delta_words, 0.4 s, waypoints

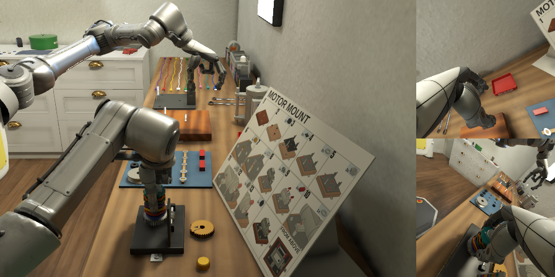R -112 461 720, -1 100 2, -6 -2 100, 45, tips 13 19 134, 26 80 136, 7 81 135, -11 47 60. L -2 331 1174, 2 100 0, -98 2 -21, 63, tips 12 -11 134, 26 -90 135, 7 -91 135, -11 -43 71. Base. Camera 536, 1 40 92, 100 -2 0

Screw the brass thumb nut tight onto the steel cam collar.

R left 1 up 2 open 13t499494500i500507500m500507500r500497507 L right 0 open 1t500500500i500500500m500499500r500500499 B500500500
